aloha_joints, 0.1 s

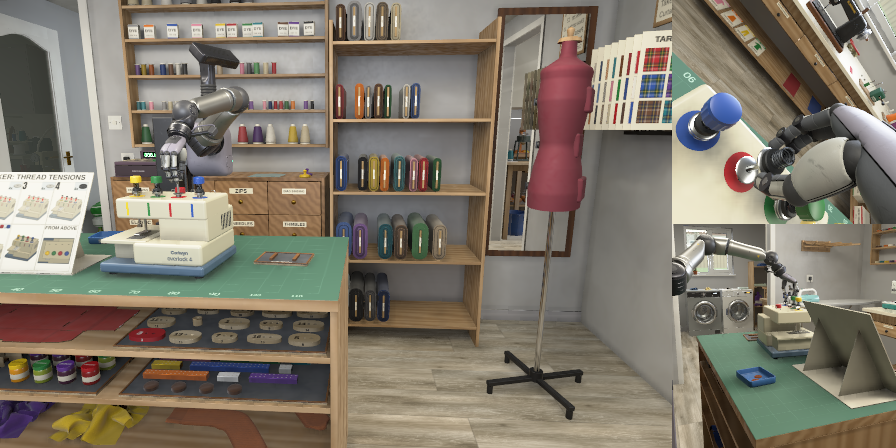R joints 128 27 -90 85 67 -41 -20, 196 -694 260, 0 0 -100, -7 -100 0, 22, tips 13 22 105, 20 57 106, 5 55 105, -8 34 52. Torso joints 792. Base. Camera 722 -1871 388, -7 98 -21, 100 8 0
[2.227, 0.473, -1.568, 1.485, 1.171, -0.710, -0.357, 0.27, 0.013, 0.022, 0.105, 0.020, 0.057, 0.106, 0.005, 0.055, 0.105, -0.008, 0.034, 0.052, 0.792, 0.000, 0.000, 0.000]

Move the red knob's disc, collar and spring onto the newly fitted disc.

[2.221, 0.479, -1.550, 1.497, 1.188, -0.688, -0.373, 0.09, 0.013, 0.024, 0.104, 0.020, 0.055, 0.105, 0.005, 0.054, 0.105, -0.008, 0.034, 0.053, 0.792, 0.000, 0.000, 0.000]
